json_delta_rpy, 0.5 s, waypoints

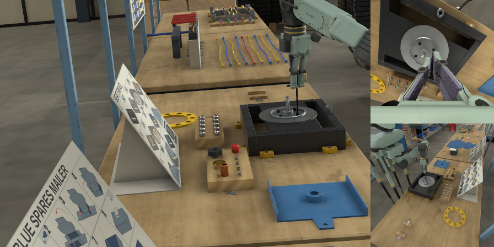R 517 -6 177, 1 -4 -100, -40 92 -4, 4. Base. Camera 797 1758 614, 4 -96 -29, -100 -1 -9

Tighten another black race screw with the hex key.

{"arm": {"position": {"x": -0.3, "y": -1.3, "z": -0.1}, "rotation": {"roll": 0.2, "pitch": 0.0, "yaw": -66.6}, "grip": 0.00}}
